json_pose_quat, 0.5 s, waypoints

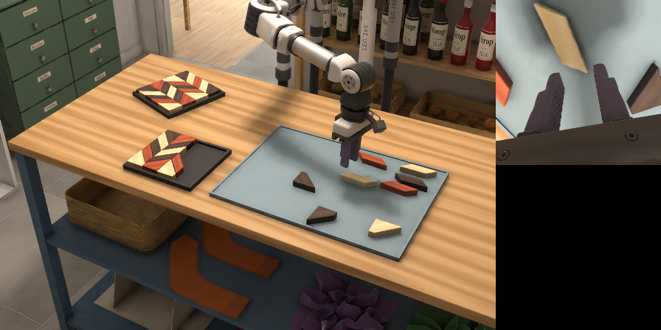R 746 363 76, 4 -1 -100, 98 -19 4, 31. Base. Camera 2058 855 1009, -71 -43 -56, -50 86 -2
{"arm": {"position": [0.746, 0.363, 0.076], "rotation": [0.018, 0.772, 0.636, 0.014], "gripper": 0.031}, "base": [0.000, 0.000, 0.000]}

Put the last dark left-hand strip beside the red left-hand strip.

{"arm": {"position": [0.697, 0.492, 0.065], "rotation": [0.004, 0.711, 0.703, 0.003]}}
